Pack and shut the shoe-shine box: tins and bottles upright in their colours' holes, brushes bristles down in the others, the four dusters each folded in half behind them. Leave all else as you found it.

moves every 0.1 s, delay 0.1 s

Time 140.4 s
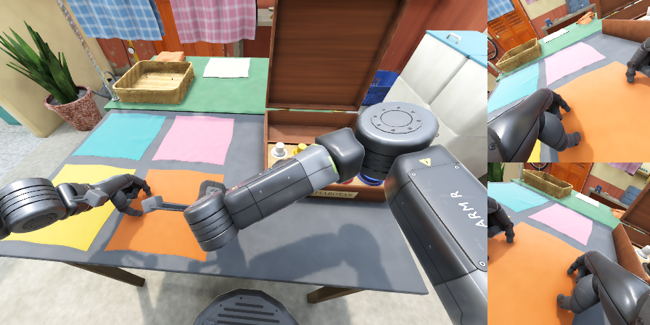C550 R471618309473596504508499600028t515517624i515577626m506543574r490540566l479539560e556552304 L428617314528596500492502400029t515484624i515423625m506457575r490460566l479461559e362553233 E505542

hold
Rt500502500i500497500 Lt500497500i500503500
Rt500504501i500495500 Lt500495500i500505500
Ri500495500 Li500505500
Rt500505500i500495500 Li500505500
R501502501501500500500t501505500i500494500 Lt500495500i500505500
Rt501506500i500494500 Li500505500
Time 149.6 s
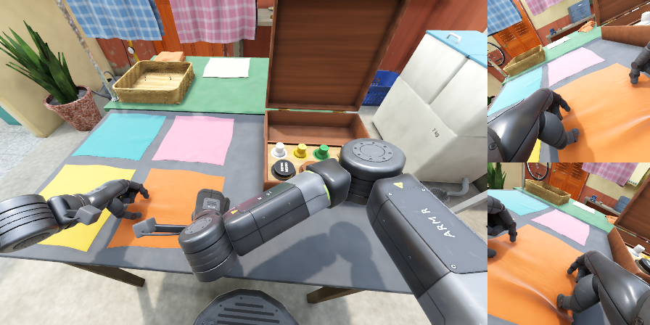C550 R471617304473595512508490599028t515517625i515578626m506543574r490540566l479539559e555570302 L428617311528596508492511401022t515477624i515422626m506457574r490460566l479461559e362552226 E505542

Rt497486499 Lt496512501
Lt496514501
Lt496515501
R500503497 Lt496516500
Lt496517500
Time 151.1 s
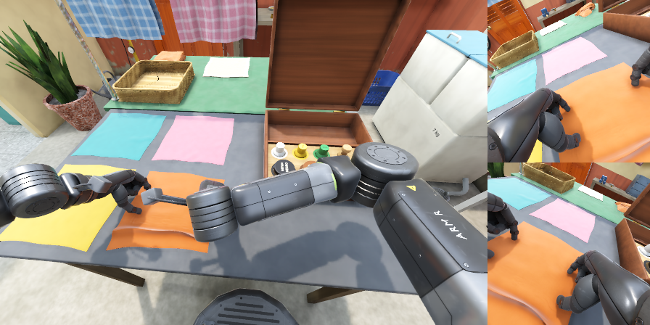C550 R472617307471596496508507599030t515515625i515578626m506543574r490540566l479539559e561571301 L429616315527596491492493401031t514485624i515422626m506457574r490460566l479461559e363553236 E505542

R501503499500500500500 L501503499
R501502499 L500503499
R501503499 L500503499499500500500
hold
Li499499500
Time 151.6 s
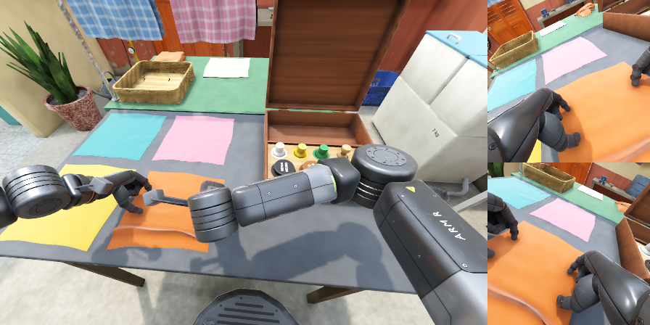C550 R472617307471596496508506599030t515516625i515578626m506543574r490540566l479539559e561572302 L429617316527596492492494400030t515484624i515423626m506457574r490460566l479461559e362553238 E505542

hold
Ri499499500
hold
Ri499499499
R501501499 L500501499
R501497500 L500498500
R502494499501500499500 L500495499501500500500
R501494498503500500500i500500501 L501494498503500500500
R501496495503500500500 L501495494503500500500
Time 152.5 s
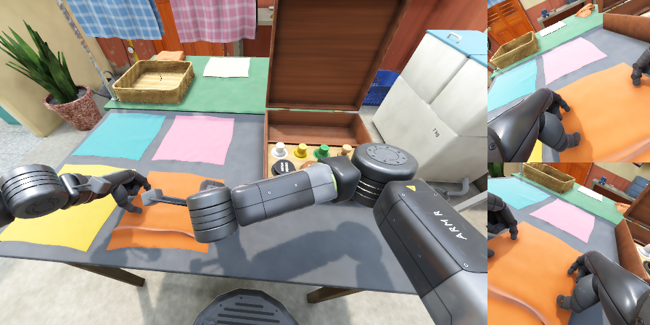C550 R472616307472596497508505600029t515516625i514577625m506543574r490540566l479539559e561571301 L428616315527596493492495400030t515484624i515422626m506457574r490460566l479461559e363553236 E505542

R501498491503500500500e494496501 L502498488503500500500
R500501491503500500500 L501501488503500500500
R500504495 L501504493
R501505499 L501505498
R501504500 L501504500
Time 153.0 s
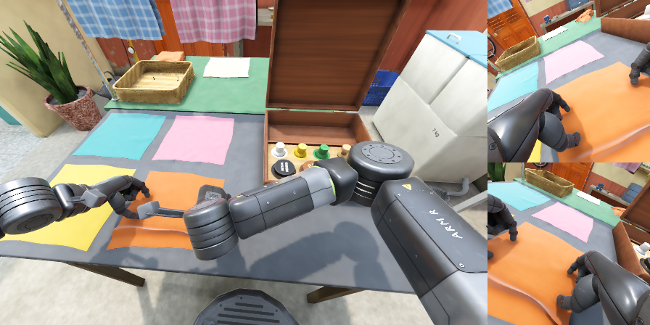C550 R472617304472596501508501600029t515516625i515578626m506543574r490540566l479539559e559571302 L429617312527596497492499400030t515484624i515422626m506457574r490460566l479461559e362552231 E505542

R501504500 L501503500
R501503500 L501503500
R501503499 Li501500500
L501504500
Ri501500500
R501503500 L501503499
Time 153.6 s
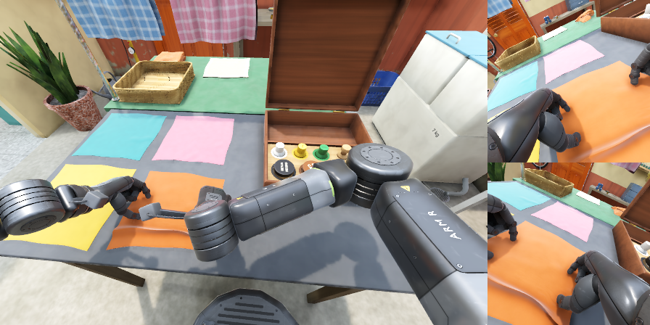C550 R472618305472596502508500600029t515516625i515578626m506543574r490540566l479539559e559572302 L429618312527596498492500400030t515485624i515423625m506457574r490460566l479461559e362552232 E505542

Rt500499499 Li500499500
Rt499499499
hold
Rt500506500i500495500 Lt500495500i500505500
Rt500512500i500489500 Lt500489500i500511500
Ri500488500 Lt500488500i500512500
Rt500500501i500498499 Li500512500
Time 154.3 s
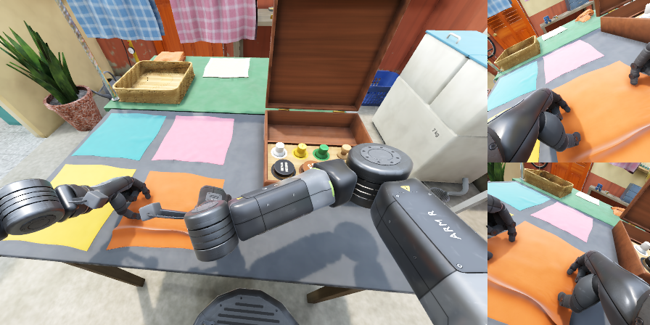C550 R472618305472596503509500600021t515523624i515576626m506543574r490540566l479539559e559572302 L429617312527596497492499400027t515484625i515426626m506457574r490460566l479461559e362552232 E505542

Rt501514496i502480495m500500498r500500499l500501499 Lt501482496i502515496m500500499r500499499l500500499
Rt503530489i505464488m500500497r500500497l501500497 Lt503464489i505529488m500500497r500500497l500500498
Rt504539482i506460482m500500497l501500497 Lt505454481i507538480l501500497
Rt504529486i504474486m500500497r500500497l501501497 Lt504467485i504526486m500500497r500500497
Rt502521491i501481491m500500497r500500497l501501497 Lt503475489i503520490m500500497r500500497l501499497
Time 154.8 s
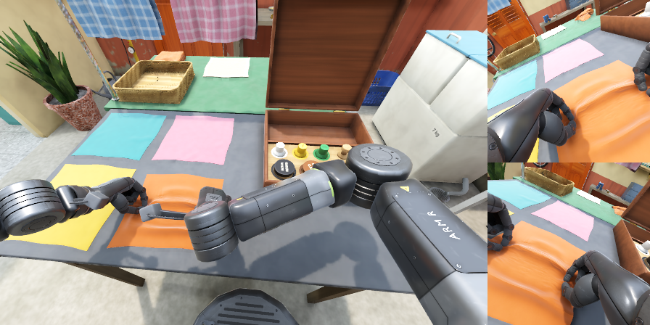C550 R472618304472596501508501600000t516539620i519554621m506543571r490540563l479539557e559572302 L429618311527596497492499400000t516462621i518448620m506457571r490460563l479461557e362552232 E505542

Rt501515495i501487495m500500497 Lt504473487i504522488m500500497r500500497
Rt502514495i502487495m500500497r500500497l500500498 Lt503477490i503519491m500500497r500500497l500500498
Rt502512496i502488496m500500497l500500498 Lt502483494i502513495m500500497r500499497l500500498
Rt501509497i501491497m500500497r500501497l500500498 Lt501490497i501507498m500500497l500500498
Rt501506499i500493499m500500497l500501498 Lt501493499i501504500m500500497r500499498l500499498
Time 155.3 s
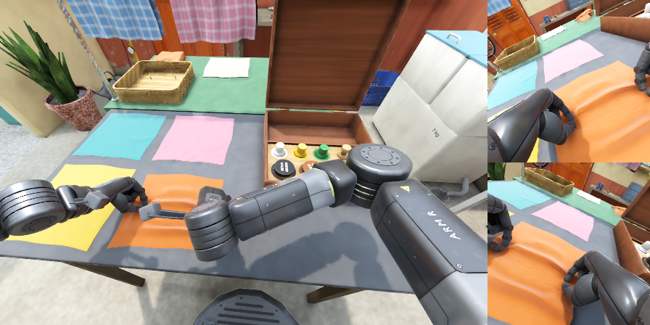C550 R472618305472596501508501600000t516540621i518555623m506544566r490540559l479540553e559572302 L429618312527596497492499400000t515462622i517448622m506457567r490460559l479461553e362552232 E505542

Rt500504500i499497500 Lt501496500i500501501m500500497r499499498
Rt502513496i502488496m500501499r499502499l500501500 Lt502487496i502510496m500499499r499498499l500499500
Rt504527487i505475486m500501500r499501500 Lt503473488i504524487r500499500
Rt505534481i507467480r500501500 Lt505465480i507532479r500499500l500499500
Rt505535480i507467479m500501499r500501499l500500499 Lm500499499l500499499
L500502501t505464479i507533478r500499499
Rt505535480i507466479
Rl500501500 Li507534478
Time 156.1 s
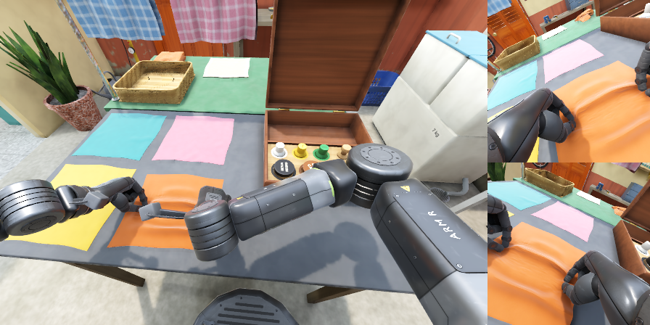C550 R471618305472596502508501600000t516540622i517555624m506545563r490543556l478541551e559572302 L429618312527596497492499400000t515460623i517448624m507455563r490457557l478458551e362552232 E505542

Rt505535480 Lt505464479
Rt505536480i507465478
Lt506466481i507532478
hold
Rt505536479 Lm500500499
R502501500 L500499501t506466480i507534477
R502499500 L500497501
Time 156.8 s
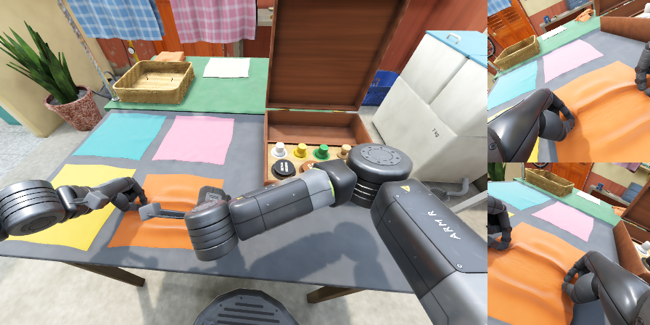C550 R471618305472596502508501600000t516541623i517555624m506545563r490543556l478542551e559572302 L429618312527596497492499400000t514457622i517450624m507455563r490457556l478458551e362552232 E505542

R501496501 L500495501
R501493500 L501492500t507473485i506529482r499500499l500500499
R501491499t505533482i507466480 L501490500t506480491i504522488m500500499r499499498l500499498
R501490499501500500500t503526487i505473486m500500499r500501499l500500499 L501490499501500500500t506487495i503515493l500499499
R501490500t502519492i503480491m500500498r500501498 L501490499t506482493i504519491r500499500
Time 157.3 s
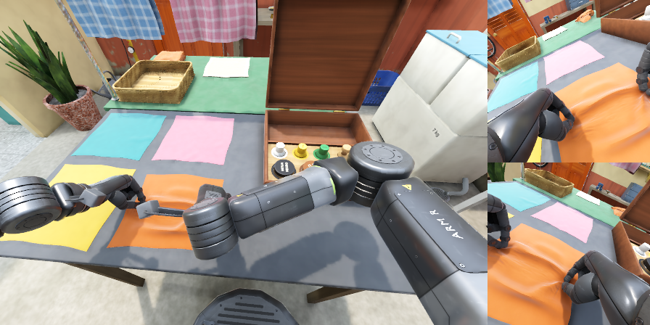C550 R472615304472596501508501600000t516541623i517555624m506545563r490543556l478542551e559570302 L429615312527596497492499400000t512456622i517450624m507455562r490457555l478458550e362552231 E505542

R501491500t502516494i503483493m500500499 L501491500t506477490i505524488m500500501r500500501l501500501
R501492499r500499500 L501491500t506473486i506527484l501501501
R501493499m500500501 L501493499t507469483i507531480
R500494500t501517493r500500501 L501494499t508466480i508534477
R500496500l501500501 Lt508468481i507532479m500500499r500500499l500500499
